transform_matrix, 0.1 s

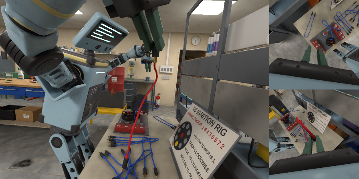R 431 -581 505, 37 60 -70, 85 -53 0, 13. L 446 343 441, 17 -20 -96, -77 -64 0, 21. Base. Camera 417 -860 455, -7 98 -16, 100 8 5
right matrix: 0.372 0.849 0.375 0.431 0.599 -0.528 0.602 -0.581 0.709 0.000 -0.705 0.505; gripper: 0.013
left matrix: 0.620 -0.767 0.167 0.446 -0.739 -0.642 -0.205 0.343 0.264 0.004 -0.964 0.441; gripper: 0.021
base: 0.000 0.000 0.000

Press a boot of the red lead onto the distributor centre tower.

right matrix: 0.372 0.849 0.375 0.432 0.598 -0.528 0.602 -0.580 0.709 0.000 -0.705 0.505; gripper: 0.000
left matrix: 0.620 -0.767 0.167 0.446 -0.739 -0.642 -0.205 0.344 0.264 0.004 -0.964 0.441
